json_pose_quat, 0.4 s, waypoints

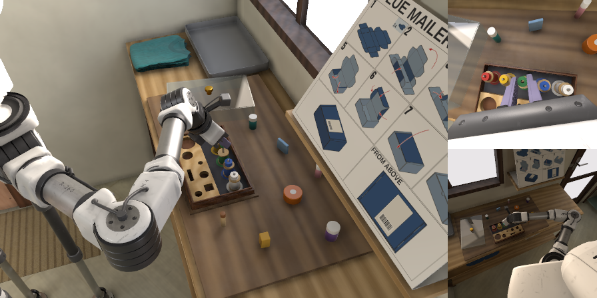R 659 215 104, 42 34 -84, 63 -78 0, 19. Base. Camera 700 -580 877, -3 70 -71, 100 2 -3
{"arm": {"position": [0.659, 0.215, 0.104], "rotation": [0.094, -0.906, -0.319, -0.262], "gripper": 0.019}, "base": [0.000, 0.000, 0.000]}

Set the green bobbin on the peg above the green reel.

{"arm": {"position": [0.657, 0.216, 0.094], "rotation": [0.090, -0.905, -0.320, -0.264], "gripper": 0.015}}
